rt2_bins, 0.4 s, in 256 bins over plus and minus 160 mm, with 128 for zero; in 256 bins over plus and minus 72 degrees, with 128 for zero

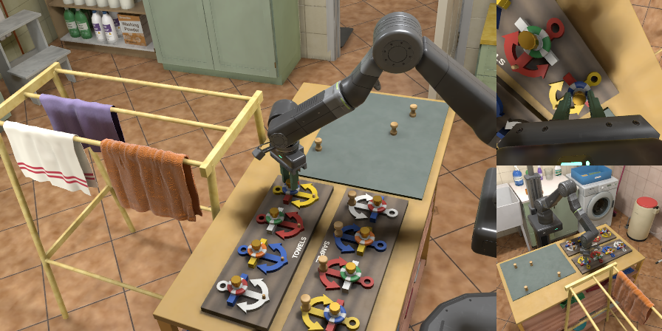R 669 80 67, 0 0 -100, 84 -54 0, 31. Base. Camera 179 1142 1109, 39 -67 -64, -90 -41 -12

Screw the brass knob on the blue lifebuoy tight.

0 128 128 127 128 128 215 183 128 128 128
